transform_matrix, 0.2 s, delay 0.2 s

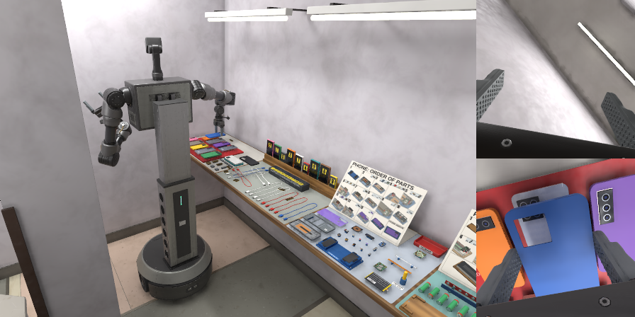R 403 -649 941, 0 2 -100, -100 1 0, 80. L 319 329 1370, 6 55 83, -52 -69 50, 110. Base. Camera -1728 682 1790, 74 -54 -40, -58 -81 2
right matrix: -0.014 -1.000 0.003 0.403 -1.000 0.014 0.016 -0.649 -0.016 -0.003 -1.000 0.941; gripper: 0.080
left matrix: -0.852 -0.520 0.064 0.319 0.465 -0.694 0.549 0.329 -0.241 0.498 0.833 1.370; gripper: 0.110
base: 0.000 0.000 0.000

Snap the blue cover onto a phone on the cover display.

right matrix: -0.011 -1.000 0.002 0.422 -1.000 0.011 0.003 -0.654 -0.003 -0.002 -1.000 0.940; gripper: 0.070
left matrix: -0.852 -0.520 0.062 0.319 0.465 -0.695 0.549 0.329 -0.242 0.497 0.833 1.370
